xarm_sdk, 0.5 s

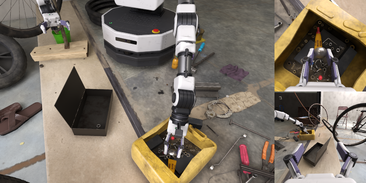R 552 -226 354, 63 78 -7, 78 -62 7, 96. L 791 424 72, 52 7 -85, 8 -100 -3, 37. Camera 1151 399 713, -68 -25 -69, -36 93 2
right.set_servo_cartesian([551.7, -226.1, 353.8, 134.3, -84.1, 97.0])
right.set_gripper_position(850)
left.set_servo_cartesian([791.4, 423.6, 71.9, -177.7, -31.6, 3.3])
left.set_gripper_position(327)

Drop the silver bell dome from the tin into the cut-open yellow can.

right.set_servo_cartesian([551.7, -226.4, 353.7, 133.7, -84.1, 97.6])
left.set_servo_cartesian([790.8, 423.9, 73.2, -177.7, -31.6, 3.3])
left.set_gripper_position(497)
